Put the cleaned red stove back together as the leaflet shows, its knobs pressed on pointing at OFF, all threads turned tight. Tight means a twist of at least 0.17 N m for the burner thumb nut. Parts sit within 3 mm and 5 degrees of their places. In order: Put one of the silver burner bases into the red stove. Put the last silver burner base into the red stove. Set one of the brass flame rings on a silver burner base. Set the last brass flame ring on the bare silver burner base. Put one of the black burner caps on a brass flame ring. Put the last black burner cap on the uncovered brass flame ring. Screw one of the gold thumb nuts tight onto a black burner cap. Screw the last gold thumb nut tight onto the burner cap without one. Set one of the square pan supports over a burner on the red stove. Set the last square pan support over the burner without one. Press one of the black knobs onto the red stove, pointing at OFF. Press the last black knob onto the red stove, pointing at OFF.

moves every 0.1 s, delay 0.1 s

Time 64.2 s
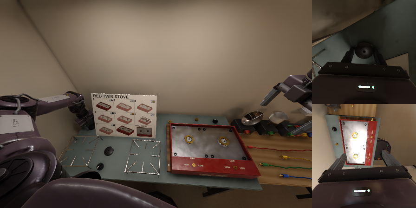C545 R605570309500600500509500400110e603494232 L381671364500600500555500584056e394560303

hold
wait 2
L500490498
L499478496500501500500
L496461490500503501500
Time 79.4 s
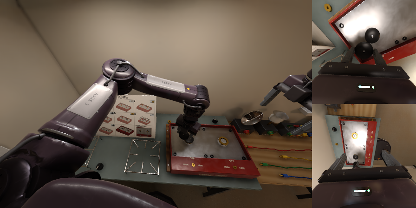C545 R605570309500600500509500400110e601494231 L542637329500600500580500440057e472543327

hold
hold
L498499500
L497499500
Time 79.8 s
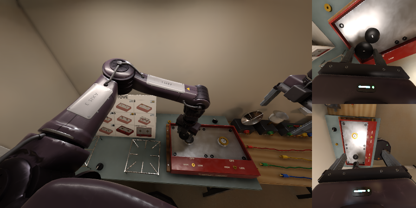C545 R605570309500600500509500400110e601494231 L542637329500600500580500440057e472543327

hold
hold
hold
hold
B501498501
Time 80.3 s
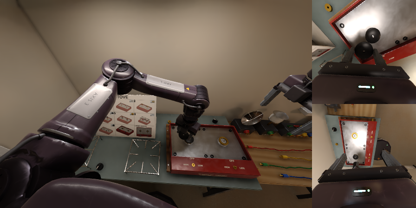C545 R605570309500600500509500400110e602494231 L542637329500600500580500440057e472543327

B502491502
B505481504
B508471506
B511462508
